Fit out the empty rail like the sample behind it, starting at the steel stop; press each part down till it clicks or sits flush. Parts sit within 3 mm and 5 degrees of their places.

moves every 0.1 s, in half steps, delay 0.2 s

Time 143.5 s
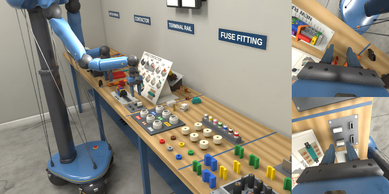C522 R467670679500600500409500458038e390611697 L412668764500600500431500572042e353621817

L468502543500536500500
L468502543500538500500
L467502545500538500500
L467502545500536500500
L468502543500536500500
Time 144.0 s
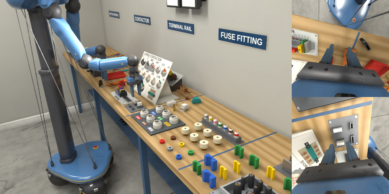C522 R467670679500600500409500458038e390611697 L402669776500600500461500592042e341619827

L468502543502536500500
L467502545502536500500
L467502545500538500500
L468502543500536500500
L470502541500534500500
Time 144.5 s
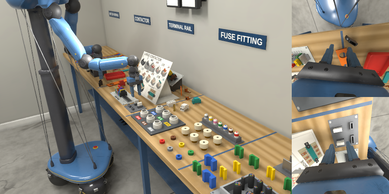C522 R467670679500600500409500458038e390611697 L393669788500600500496500600042e328614834

L477502534500528500500
L484502525500520500500
L491500511500512500500
hold
L500500500
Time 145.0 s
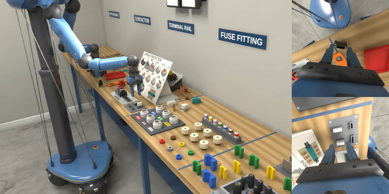C522 R467670679500600500409500458038e390611697 L387670796500600499519501598042e318609836

hold
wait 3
R500516500 L502514502502504498500
R500532502502500498500 L504528502502508498500
R502536502 L502534502500506500500
R502536500 L502534502500504500500
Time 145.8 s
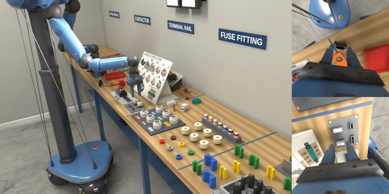C522 R467674679500600500409500458038e390611697 L388673796500600500522499597042e319609836

R500534500 L500532500
R500528500 L500526500
R500514500 L500514502
hold
R498500500 L498500500
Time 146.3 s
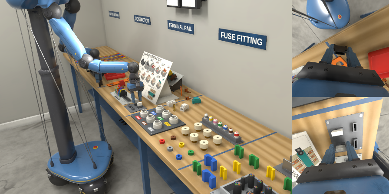C522 R468682679500600501409501458038e391610697 L388681797500600500524499597042e319610835

R498500500500500500462 L498500500500500500460
L500500500500500500460
L500498500500500500460
hold
hold
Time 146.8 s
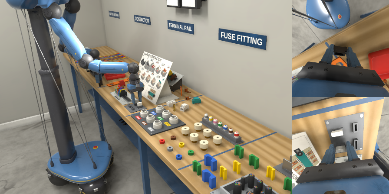C522 R467682679500600501409501458030e390610697 L388681797500600500524499597042e319610836

L500500500500500500468
hold
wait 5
R500496500 L500496500
R500478500 L500478500
R498454500 L500454500
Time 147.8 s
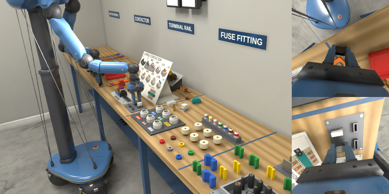C522 R467682679500600501409501458029e390610697 L388680797500600500524500597032e319610836

R495428493 L500426498
R485416485 L503410494500494500500
R463434464 L514428479500482500500
R443464446 L526456462500470500500
R445488446 L533478453500464502500
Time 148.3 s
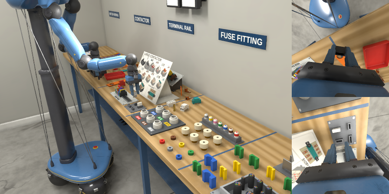C522 R461663673501600501409501458029e386612696 L390661794501600500515500599032e321611836

R460498458 L533492453500464502500
R480500478 L533498455500464500500
L533498455498464500500
L533498455498464500500
L530498457500464500500
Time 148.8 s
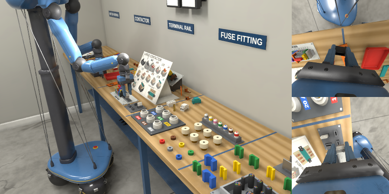C522 R454663666500600501409501458029e380615695 L399659782500600500483500599032e337617830

L531498455500464500500
L533498453498464500500
L533498455498464500500
L531498455500462500500
L531498455500462500500
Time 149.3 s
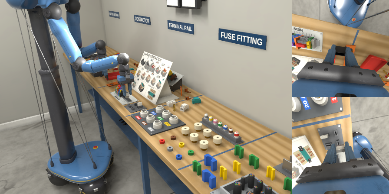C522 R454663666500600501409501458029e380614695 L408659768500600500447500585032e350620820

L532498457498464500500
L532498457498464500500
L531498455500464500500
L531498455500464500500
L531498455500464498500
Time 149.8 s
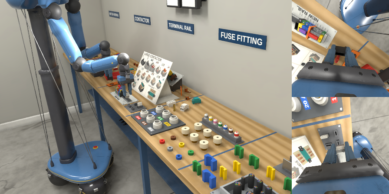C522 R454663666500600501409501458029e380614695 L417659755500600500420500560032e361621810

L533498455500464498500
L533498455498464500500
L531498455498464500500
L531496455500464500500
L532496457500464500500
